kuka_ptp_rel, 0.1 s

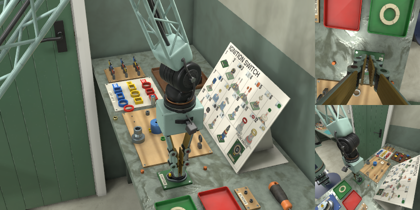R joints -21 42 116 0 22 111, 671 246 58, 0 0 -100, -100 1 0, 7. Torso joints 162. Base. Camera 348 -676 938, 23 80 -55, 96 -28 -2

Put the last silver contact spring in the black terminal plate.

PTP_REL {A1 -0.06, A2 0.20, A3 0.02, A4 -0.01, A5 -0.22, A6 0.07}
GRIP(4.5)
